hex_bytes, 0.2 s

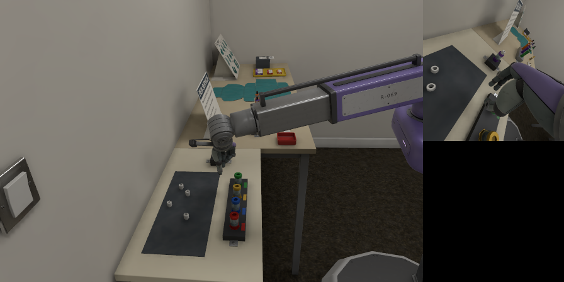R -5 583 931, 1 100 0, 6 0 100, 29, tips 15 26 121, 23 70 123, 6 69 122, -8 32 78, -18 32 70. Base. Camera 671, -3 46 89, 100 6 0

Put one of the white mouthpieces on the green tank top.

AA682682C80280C620B8A80783E7F68007E27FA7FF7D67F5800800800800800800800800800
